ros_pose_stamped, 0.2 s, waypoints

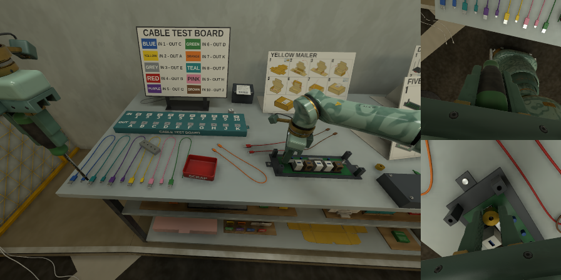R 567 -252 39, 1 0 -100, 93 -37 1, 23. L 382 322 271, 0 0 -100, -2 -100 0, 29. Base. Camera 172 4 474, 74 4 -68, 5 -100 0
right_pose: {position: {x: 0.5668, y: -0.2517, z: 0.0393}, orientation: {x: 0.826, y: 0.563, z: 0.002, w: 0.004}}
right_gripper: {position: 0.0227}
left_pose: {position: {x: 0.3825, y: 0.3219, z: 0.2711}, orientation: {x: -1.000, y: 0.009, z: -0.001, w: 0.001}}
left_gripper: {position: 0.0287}
base: {forward: 0.0000, left: 0.0000, turn_left: 0.000}

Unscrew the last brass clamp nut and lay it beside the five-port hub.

right_pose: {position: {x: 0.5651, y: -0.2522, z: 0.0393}, orientation: {x: 0.504, y: 0.864, z: -0.004, w: 0.003}}
right_gripper: {position: 0.0000}
left_pose: {position: {x: 0.3818, y: 0.3220, z: 0.2719}, orientation: {x: -1.000, y: 0.003, z: 0.000, w: 0.002}}
left_gripper: {position: 0.0190}
base: {forward: 0.0000, left: 0.0003, turn_left: 0.000}
